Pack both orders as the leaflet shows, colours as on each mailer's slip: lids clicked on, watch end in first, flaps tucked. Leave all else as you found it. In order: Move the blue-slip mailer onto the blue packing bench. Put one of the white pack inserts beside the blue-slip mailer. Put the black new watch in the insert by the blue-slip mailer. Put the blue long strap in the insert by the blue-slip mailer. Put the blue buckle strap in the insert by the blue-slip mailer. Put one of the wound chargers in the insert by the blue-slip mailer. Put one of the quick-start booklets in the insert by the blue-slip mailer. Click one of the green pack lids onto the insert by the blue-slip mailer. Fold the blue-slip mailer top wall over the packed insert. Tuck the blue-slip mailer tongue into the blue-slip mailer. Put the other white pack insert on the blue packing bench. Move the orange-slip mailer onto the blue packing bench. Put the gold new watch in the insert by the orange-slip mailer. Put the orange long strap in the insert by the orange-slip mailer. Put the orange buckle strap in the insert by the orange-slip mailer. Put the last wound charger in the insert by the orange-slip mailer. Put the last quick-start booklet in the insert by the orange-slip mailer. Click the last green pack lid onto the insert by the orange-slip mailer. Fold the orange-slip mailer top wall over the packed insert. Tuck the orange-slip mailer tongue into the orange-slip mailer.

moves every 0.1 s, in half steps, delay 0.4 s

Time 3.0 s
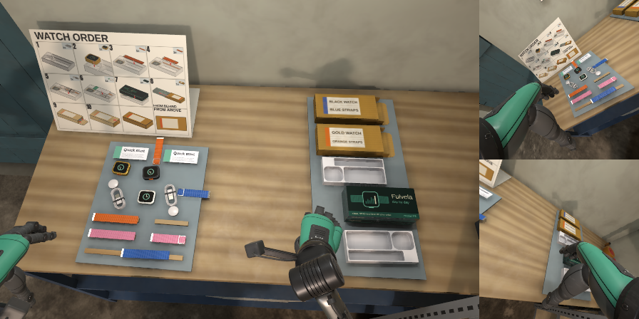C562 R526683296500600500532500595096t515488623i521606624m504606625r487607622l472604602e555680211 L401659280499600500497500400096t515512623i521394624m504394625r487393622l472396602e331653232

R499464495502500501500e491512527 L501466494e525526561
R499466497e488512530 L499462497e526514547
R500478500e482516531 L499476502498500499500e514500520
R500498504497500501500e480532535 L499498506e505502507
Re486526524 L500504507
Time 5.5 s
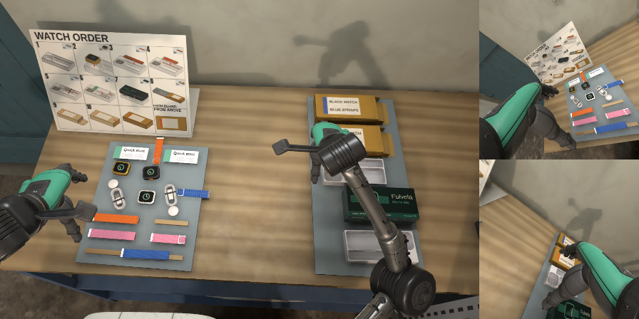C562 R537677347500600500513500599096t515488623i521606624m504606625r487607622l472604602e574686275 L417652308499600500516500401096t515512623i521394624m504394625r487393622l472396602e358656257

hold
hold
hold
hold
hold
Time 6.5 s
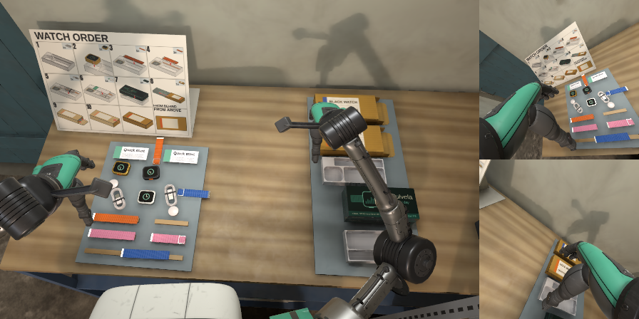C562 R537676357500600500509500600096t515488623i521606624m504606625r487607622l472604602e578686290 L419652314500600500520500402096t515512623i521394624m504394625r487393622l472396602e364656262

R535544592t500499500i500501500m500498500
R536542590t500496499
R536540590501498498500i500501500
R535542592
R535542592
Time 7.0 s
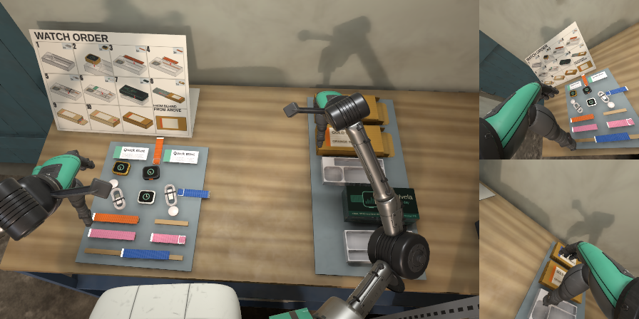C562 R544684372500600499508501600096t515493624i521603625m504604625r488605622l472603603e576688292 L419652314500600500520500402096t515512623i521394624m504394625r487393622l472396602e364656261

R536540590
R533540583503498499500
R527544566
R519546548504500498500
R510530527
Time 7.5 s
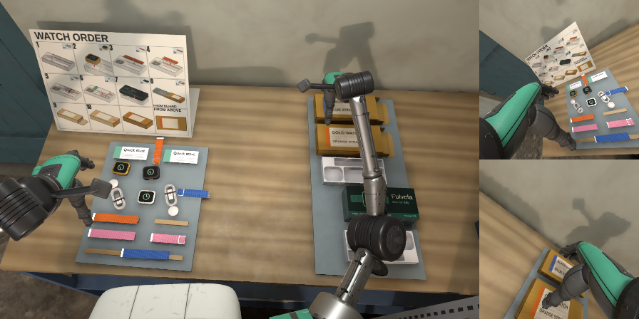C562 R554695397499600499507501600096t515489623i521604625m504604625r488605622l472603603e566688300 L419652314499600500520500402096t515512623i521394624m504394625r487393622l472396602e364656261

hold
hold
hold
hold
hold
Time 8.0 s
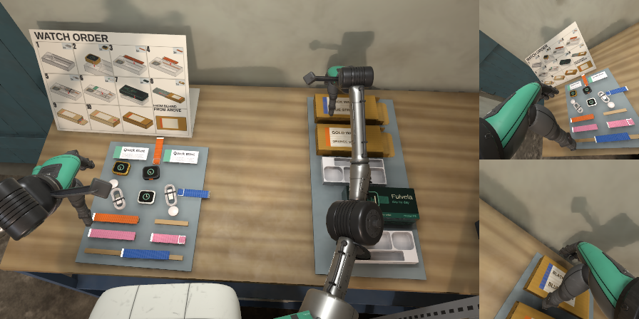C562 R559705410500600499507501600096t515489623i521604625m504604625r488605622l472603603e555684307 L419652314499600500520500402096t515512623i521394624m504394625r487393622l472396602e364656261

R515524497
R529546494499498502500
R524546495
R508532498
R498524499
R498522499
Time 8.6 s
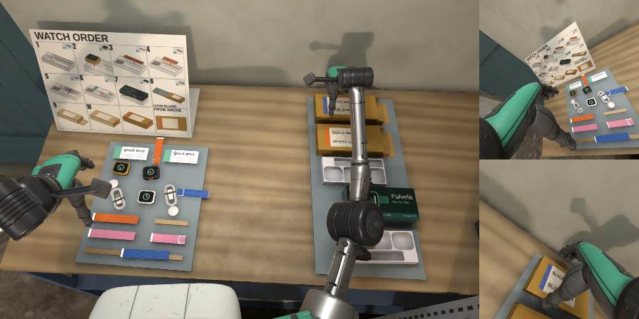C562 R560707410500600500507500600096t515489623i521604625m504604625r488605622l472603603e556686307 L419652313500600500520500402096t515512623i521394624m504394625r487393622l472396602e364656261

R501514498
R501506498
hold
hold
Rt500506501i500496501m500497500r500497500
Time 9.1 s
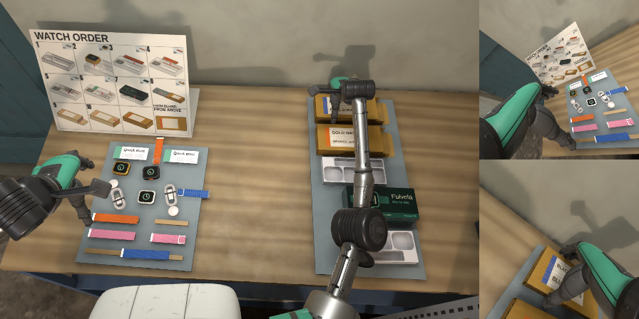C562 R563715409499600500506500600096t515489623i521604625m504604625r488605622l472603603e558691305 L419652313500600500520500402096t515512623i521394624m504394625r487393622l472396602e364656261

Rt500508501i500494501m500495500r500495500l500498501
Rt500507501i500494500m500495500r500495500
Rt500501500i500501500m500495500r500495500
R500498500t500499500i500502500m500495500r500495500
Rt500502500i500497500m500500501r500494500l500499501
Rt499509502i500494501m500501500r500496500l500494503
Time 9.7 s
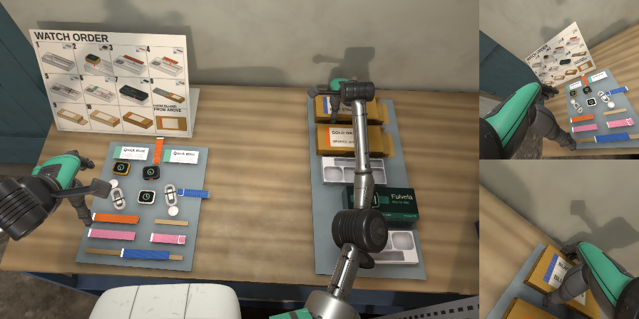C562 R563717409499600500506500600093t515494624i521601626m504601625r488602622l472603603e559692305 L419652313500600500520500402096t515512623i521394624m504394625r487393622l472396602e364656261

Rt499514502i500493501m500501500r500499500
R500496500t499515502m500497500r500498500
R500486500i500494501
R499472497t500512501i500493501
R493452489
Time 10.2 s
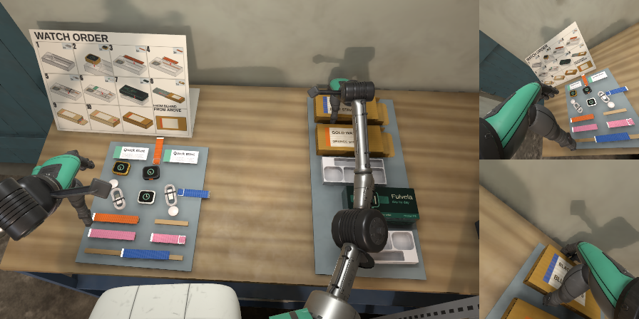C562 R563717409499600500506500600089t516494624i521598626m504598626r487596621l472599605e559691305 L419652313500600500520500402096t515512623i521394624m504394625r487393622l472396602e364656261

R481442477e516484493
R460456457e539506476
R441482434
R434500423
R430500421499500502500
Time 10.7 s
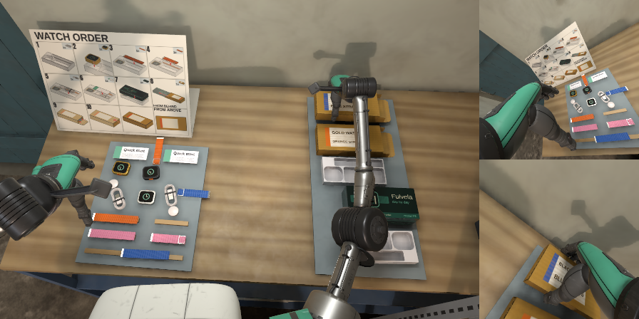C562 R562711408499600500506500600087t515497624i521598625m504598626r487597621l472595607e559689305 L419652314500600500520500402096t515512623i521394624m504394625r487393622l472396602e364656261

R429500418
R429498418
R430500421
R429500423
R430498421499500502500e511500488
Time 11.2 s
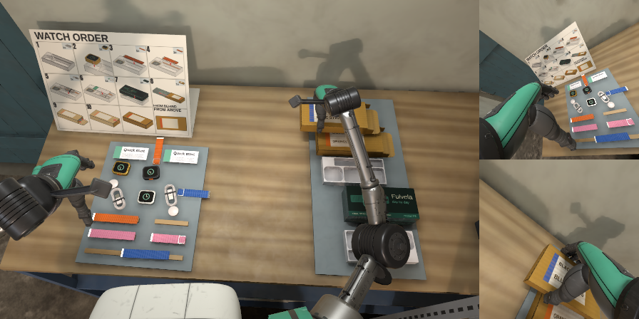C562 R547706392500600501506499600087t515497624i521598625m504598626r487597621l472595607e571695296 L419652314500600500520500402096t515512623i521394624m504394625r487393622l472396602e364656261

R430498421e507498492
R428498420
R428498420
R427500422
R427500422
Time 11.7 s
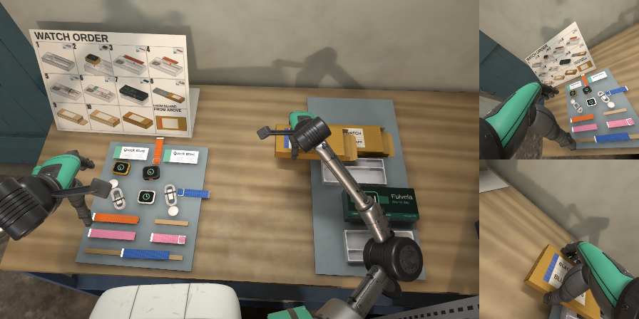C562 R528705371500600501506499600087t515497624i521598625m504598626r487597621l472595607e576697290 L419652314500600500520500402096t515512623i521394624m504394625r487393622l472396602e364656261

R428498420499500502500e478492522
R428496420e479472525
R427496422e477460528
R427498422e468456532
R429500423t498512502r501496501e462452534
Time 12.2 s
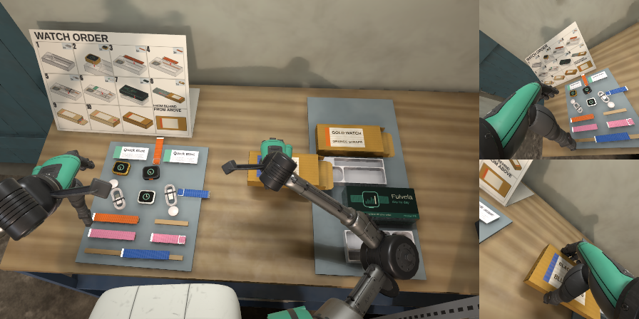C562 R509706349500600500506500600087t515497624i521598625m504598626r487597621l472595607e574698292 L419652314500600500520500402096t515512623i521394624m504394625r487393622l472396602e363656261

R434506425e459450532
R447520440500500500500e465458524
R462536458e479468513
R480548479t500512501r500497500e496482502
R495550493e507494495
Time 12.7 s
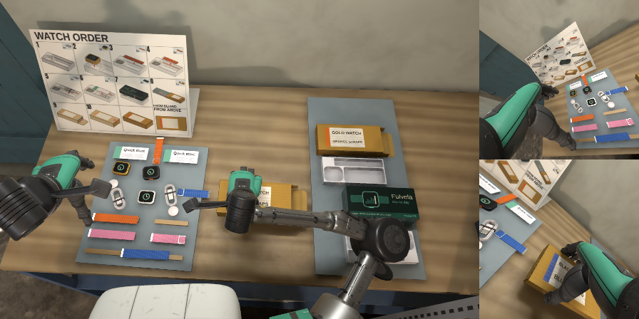C562 R491706330500600500506500600087t515497624i521598625m504598626r487597621l472595607e567688300 L419652313499600500520500402096t515512623i521394624m504394625r487393622l472396602e364656261

R500536500e512502495
R502520501
R500512500
R500508500
R500504500
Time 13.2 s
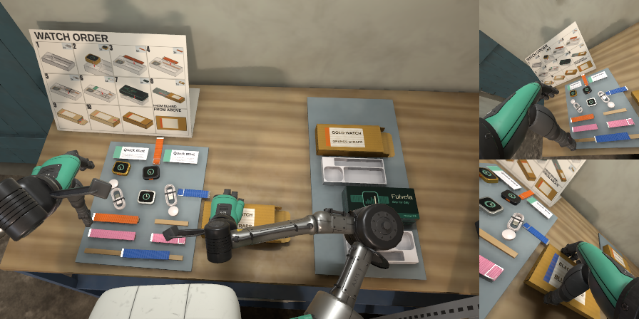C562 R481716319500600500507500600087t515496624i521598625m504598626r488597621l472595607e562681303 L419652313500600500520500402096t515512623i521394624m504394625r487393622l472396602e364656261

hold
hold
Rt501509501i500496501m500498500
Rt500503500i500499500m500499500r500499500
Rt500499500i500501500m500501500r500501500
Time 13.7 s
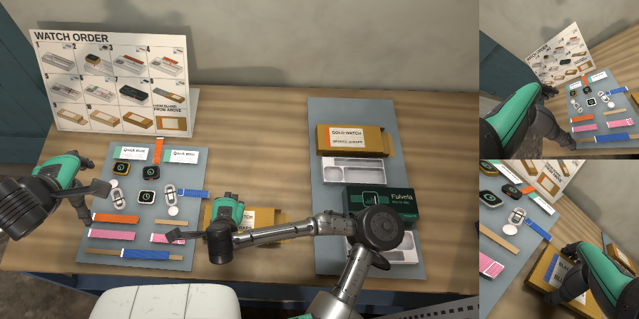C562 R481720319500600499507501600087t515496624i521598625m504598626r488597621l472595607e563682302 L419652313500600500520500402096t515512623i521394624m504394625r487393622l472396602e364656261

Ri500501500m500502500r500502500l500501499
Rt500499500i500502500m500502500r500502500l500502499
Rt500498500i500502500m500503500r500503500
Rt500494499i500502500m500506500r500507500l500504499
Rt500494499i500505499m500506500r500508500l500506497
Rr500505500l500508496
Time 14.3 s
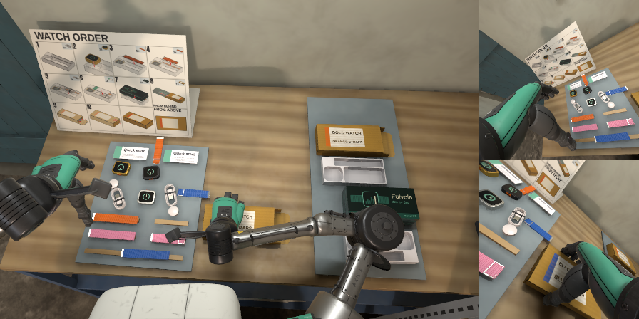C562 R481720319500600500507501600091t515494624i521600625m504599626r488599621l472595607e563682302 L419652313500600500520500402096t515512623i521394624m504394625r487393622l472396602e364656261

Rl500506497
Rl500503498
hold
hold
hold
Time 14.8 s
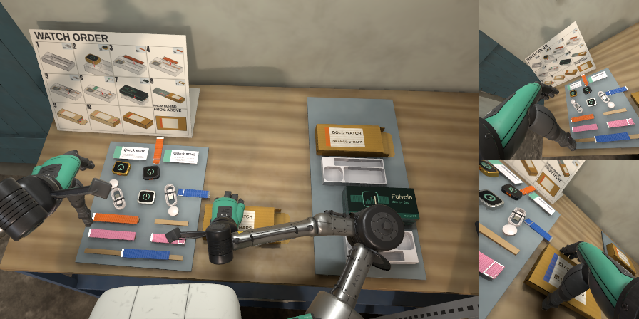C562 R481720319500600500507500600096t515488623i521606624m504606626r487607621l472604603e563682302 L419652313500600500520500402096t515512623i521394624m504394625r487393622l472396602e364656261

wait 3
R501490498
R501476498
R500454500e499462497
R500442500e500442493
R499458497e501458494
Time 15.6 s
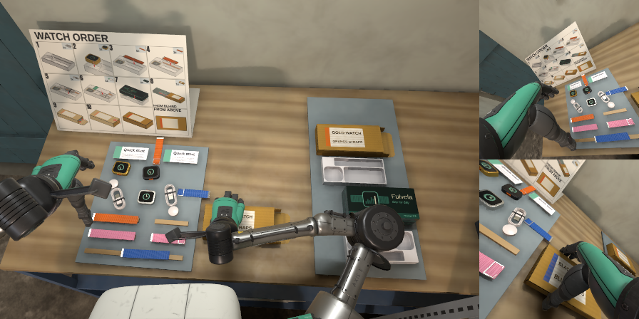C562 R481720319500600500507500600096t515488623i521606624m504606626r487607621l472602603e563682302 L419652313500600500520500402096t515512623i521394624m504394625r487393622l472396602e364656261

R499484497
hold
hold
hold
R500496500 L501496498
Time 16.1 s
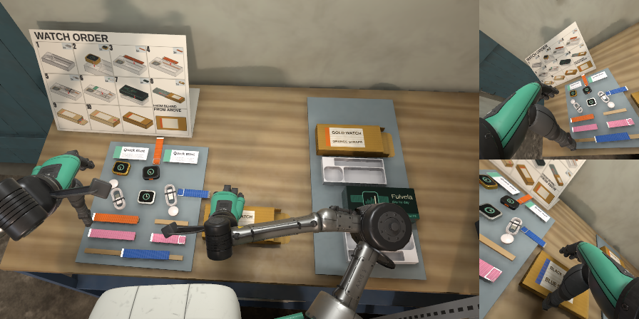C562 R481709319499600500507500600096t515488623i521606624m504606626r487607621l472602603e563674301 L419652313500600500520500402096t515512623i521394624m504394625r487393622l472396602e363656261

R501484498e493520505 L500484496e504488498
R499464497502500501500e485532505 L501464494502500501500e504472493
R500452496e482526499 L502450492e506458490
R500454496e481518494 L501452494e508458491
R500468500e485512489 L499466502e506470494
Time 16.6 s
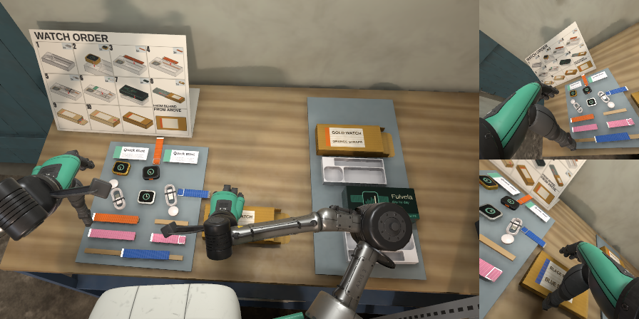C562 R481709319499600500507501600096t515488623i521606624m504606626r487607621l472602603e563674301 L419652313500600500520500402096t515512623i521394624m504394625r487393622l472396602e364656261

R498484503498500499500e491504488 L498484511498500499500e504482498
R498500503e497504494 L499500509e500496500
L500506504
hold
hold
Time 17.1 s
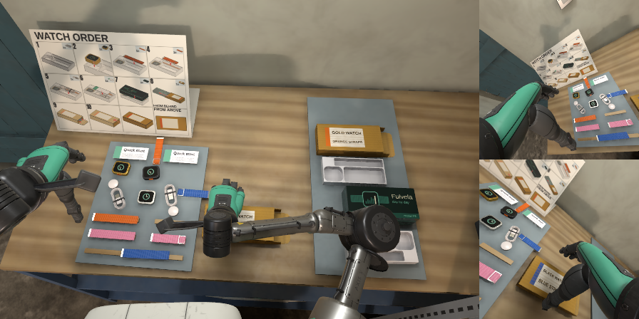C562 R481698318499600501507500600096t515488623i521606624m504606626r487607621l472602603e559679301 L419641312499600501520501402096t515512623i521394624m504394625r487393622l472396602e365647259

hold
B500501497
B501508486
B503517469
B505526453
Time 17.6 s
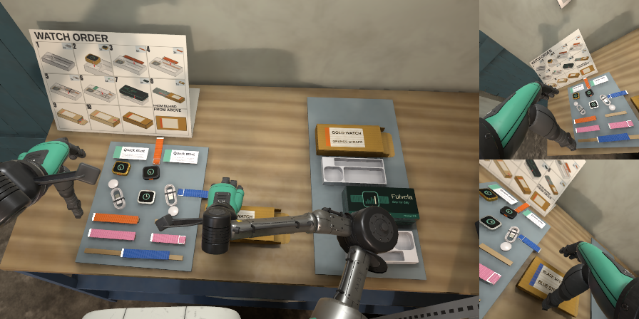C562 R481698319500600500506500600096t515488623i521606624m504606626r487607621l472602603e558680300 L419642314500600500520500402096t515512623i521394624m504394625r487393622l472396602e365646260

B507531443
B507533440
B506530444
B505524454
B503515470
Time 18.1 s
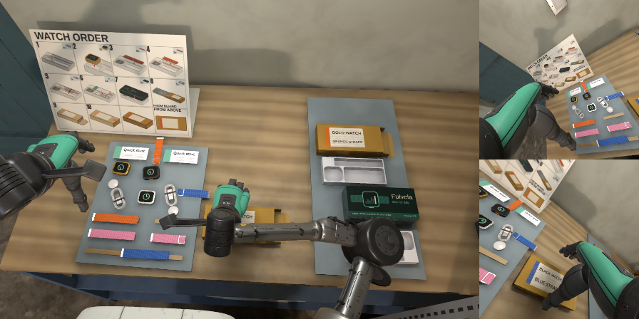C562 R484698318499600500515500599096t515488623i521606624m504606626r487607621l472602603e560680292 L423641318499600500512500401096t515512623i521394624m504394625r487393622l472396602e364646269

hold
hold
hold
hold
hold
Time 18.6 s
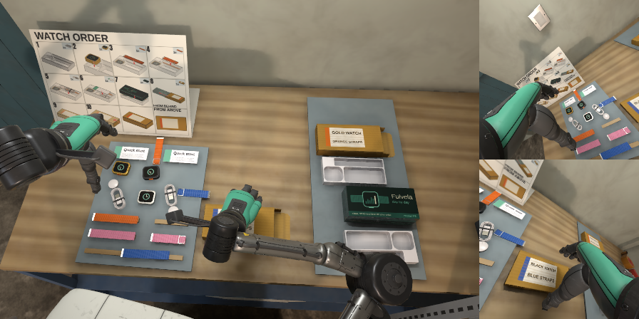C562 R490698315500600500532500595096t515488623i521606624m504606626r487607621l472602603e560680276 L429641326500600500494500400096t515512623i521394624m504394625r487393622l472396602e363646288

hold
Ri498500500m500490500r500496501
Ri496500500m500467492r500474500l500490504
Ri495500500m501443467r501441480l504459502
Ri496500500m502452452r502441454l507440479
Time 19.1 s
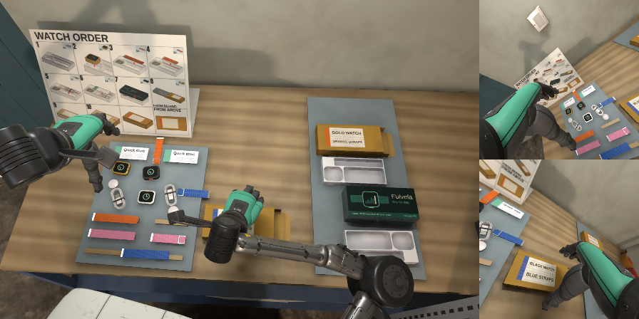C562 R490698315500600500533500594096t515488623i521606624m504606626r487607621l472602603e560680276 L430641326500600500493500400096t515512623i521394624m504394625r487393622l472396602e364646288

Rm502475461r503465448l505452454
Rm501494481r502491466l503481456
Rm500499494l500498479
Rr500501497
R513500498500504500500t500504501i499491502m500500499r500500499l500501497
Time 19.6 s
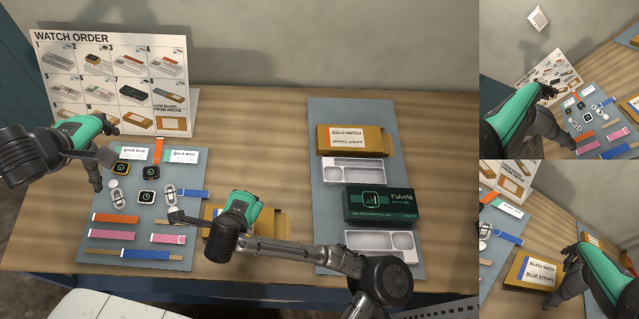C562 R490698315499600500533500594075t515488623i516605624m505549595r488549601l476558605e560680276 L430641326500600500494500400096t515512623i521394624m504394625r487393622l472396602e363646288

R551500495500518500500t500509502i499485502r500500499e535482467
R587498492500532500500t500511501i500484501e560460440
R602496491500538500500t500513500i500489500e565450427
R604498491500538500500t500511500i500490500e556456422
R602500491500536500500t500511500i500488500e546478425
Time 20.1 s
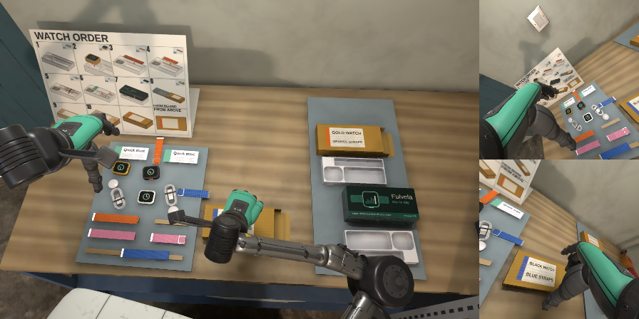C562 R491698315500600500533500594072t515488623i515605624m506544575r490540567l478538563e561680275 L430641326500600500494500400096t515512623i521394624m504394625r487393622l472396602e363646288

R602498491500536500500t500512500i500489500e536492429
R602500491498538499500t500511500i500488500e532498433
R603498490499538497500t500510500i500487500
R603498490499538497500t500509500i500487500
R602500491498538499500t500509500i500493500
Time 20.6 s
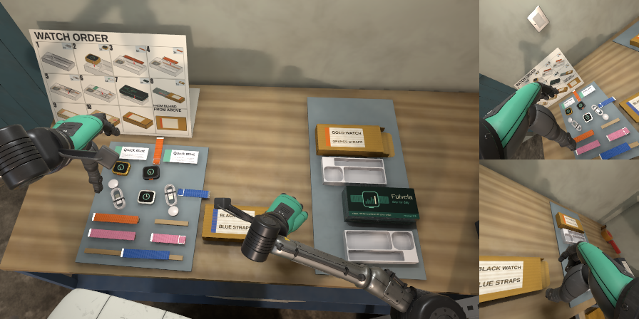C562 R517698312499600501562500578041t515507625i515581626m506544575r490540566l478539560e576670256 L430641326500600500493500400096t515512623i521394624m504394625r487393622l472396602e363646288

R602498491501538498500t500511500i500494500
R602498491501538498500t500511500i500497500
R602500491500536500500t500503499i501493498m500500499r500500499l501500499
R600500490500536500500t500500499i500499500m500500499r500501500l501500500
R600500490499538497500t500502500i500501500m501500500
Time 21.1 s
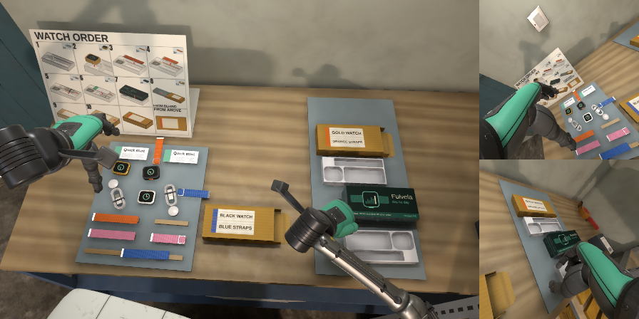C562 R545698310499600500586501552016t515522625i515563626m506544574r490540566l478539560e582670239 L430641326500600500494500400096t515512623i521394624m504394625r487393622l472396602e363646288

R599502492499538497500m500500501r500500501
R595510492501534498500
R578524492501528498500
R547542495501518498500
R517550498
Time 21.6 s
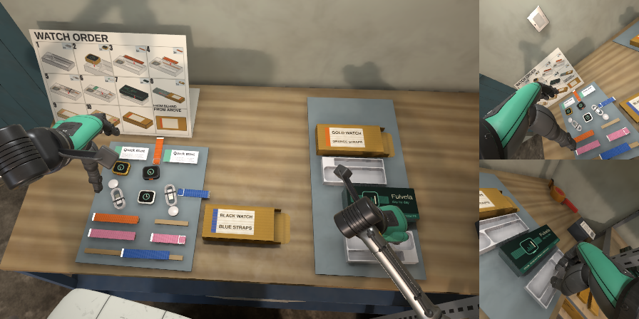C562 R572698307499600500598501519007t515530624i516559626m506544574r490541566l479539560e584669228 L430641326500600500494500400096t515512623i521394624m504394625r487393622l472396602e363646288

R503532499
hold
R500500500500500500500
hold
hold
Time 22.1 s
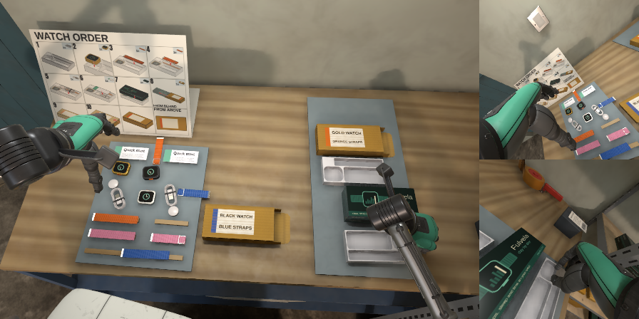C562 R589705305500600500600500498004t515533624i516560625m506544575r490540566l479539560e584669224 L430641326500600500494500400096t515512623i521394624m504394625r487393622l472396602e363646288

R489524498
R482548499502502501500
R487544499
R496528500
R498520499
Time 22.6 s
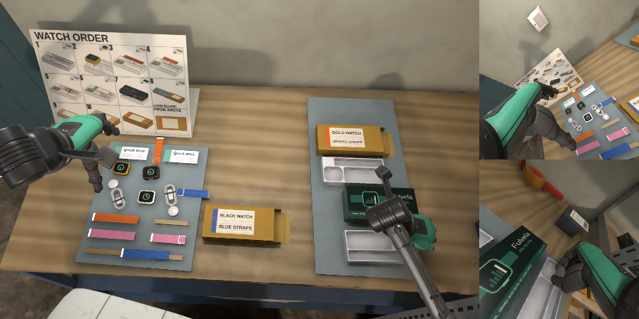C562 R589708305500600500600500498004t515533624i516560625m506544575r490540566l479539560e584670224 L430641326500600500494500400096t515512623i521394624m504394625r487393622l472396602e363646288

R498518499
R500512500
hold
hold
Rt500503500i500497500
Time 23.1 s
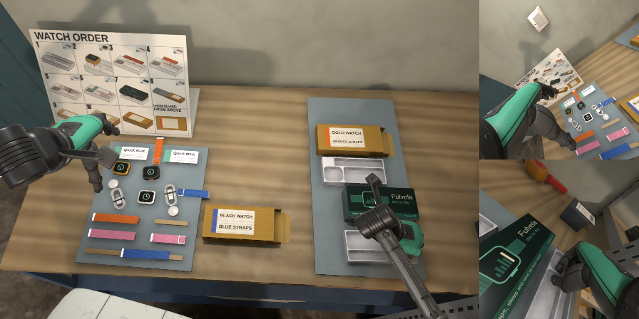C562 R587717305500600501600500497004t515533624i516560625m506544575r490540566l479539560e584670224 L430641326500600500494500400096t515512623i521394624m504394625r487393622l472396602e363646288

Rt500505500i500495500
Rt500506500
Rt500506500i501495500
Rt500506500i501495500
Rt500503500
Rt501508496i501492496m500500498r500500498l500500499
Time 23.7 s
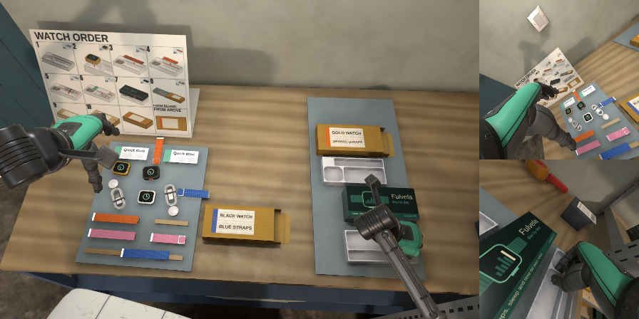C562 R587718305499600501600501497001t515535625i516558626m506544575r490540566l479539560e584670224 L430641326500600500494500400096t515512623i521394624m504394625r487393622l472396602e363646288

Rt502516493i503484493m500500497r500500497l500500497
R500498500t503521490i504480490m500500497
R500486500m500500497r500500497l501500497
R498468499m500500497r500500497
R497444501500498500500t503520492m500500497l501500498
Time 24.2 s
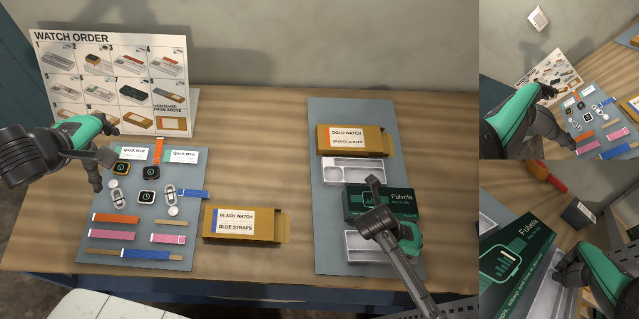C562 R587718305500600501600501497000t515539625i516554626m506544574r490540566l479539560e584670224 L430641326500600500494500400096t515512623i521394624m504394625r487393622l472396602e363646288

R495428501500496500500m500500497r500500497l500500498
R482434508500482500500
R468452512498470499500m500500497r499500497l500500498
R459474516498464499500
R459490516499462502500m500500497r500501498l500501498
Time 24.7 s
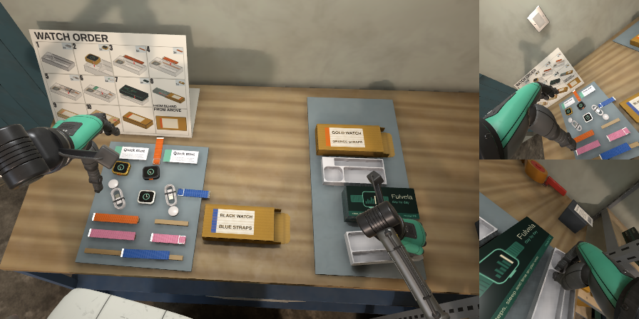C562 R586712305500600501600500497000t515540624i516552625m506544569r491540561l480539556e584670224 L430641326500600500494500400096t515512623i521394624m504394625r487393622l472396602e363646288

R459496516499460502500
R459498516500460500500
R459500516500462500500m500501498r499501499l500501499
R459500516500462500500
R459500516502462501500
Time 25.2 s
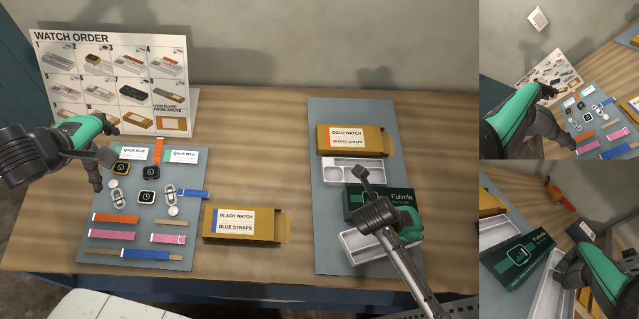C562 R578701309500600500597500524000t515540624i516552625m506544565r490540558l479540553e584669225 L430641326500600500494500400096t515512623i521394624m504394625r487393622l472396602e363646288

R459498516501462503500r500502499l500501499
R459498516499462502500
R459500516500460500500
R459500516500460500500
R459498516500462500500
